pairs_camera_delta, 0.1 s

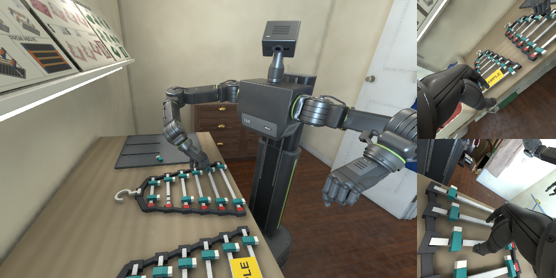R -35 131 806, 4 92 39, 96 8 -28, 38, tips 12 5 105, 12 73 105, 6 37 63, -8 33 55, -18 33 50. L 289 141 430, -3 91 42, 99 -4 16, 14, tips 12 -21 105, 13 -58 105, 6 -36 62, -8 -34 55, -18 -33 50. Base. Camera 523, 4 -91 -42

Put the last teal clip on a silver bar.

R: position x=-64 y=-22 z=+43 rotation rx=+0.6 ry=+9.1 rz=+5.3 grip=-1 thumb thumb_x=+0 thumb_y=+0 thumb_z=+0 index index_x=+0 index_y=-1 index_z=+0 middle middle_x=+0 middle_y=+0 middle_z=+0 ring ring_x=+0 ring_y=+0 ring_z=+0 little little_x=+0 little_y=+0 little_z=+0 | L: position x=+0 y=+0 z=+0 rotation rx=+0.0 ry=+0.0 rz=-0.1 thumb thumb_x=+0 thumb_y=+0 thumb_z=+0 index index_x=+0 index_y=+0 index_z=+0 middle middle_x=+0 middle_y=+0 middle_z=+0 ring ring_x=+0 ring_y=+0 ring_z=+0 little little_x=+1 little_y=+0 little_z=+0 | base forward=+0 left=+0 turn_left=+0.0
